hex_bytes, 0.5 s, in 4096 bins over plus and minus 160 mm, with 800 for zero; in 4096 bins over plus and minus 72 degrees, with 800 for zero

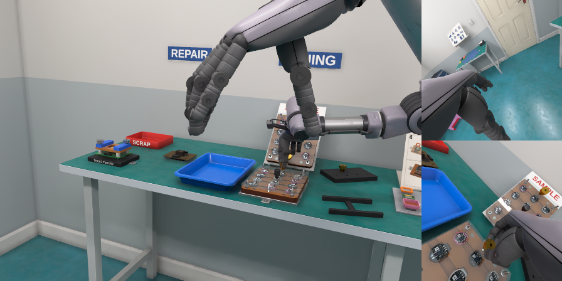R 257 364 1131, 0 100 -1, 8 1 100, 16, tips 14 33 124, 22 65 125, 5 61 124, -12 42 56, -28 39 51. L 49 74 363, 0 100 0, 100 0 -7, 96, tips 15 12 123, 26 -105 124, 5 -106 125, -16 -106 122, -40 -102 103. Base. Camera 421, 1 25 97, 100 -4 0

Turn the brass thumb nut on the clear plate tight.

80E8128037FD805E31FE17CF72088D7FF86583480086383F7FD8177ED7FD80C7F4800800800800800800000800800800800800800800800800800800800800800800800800800
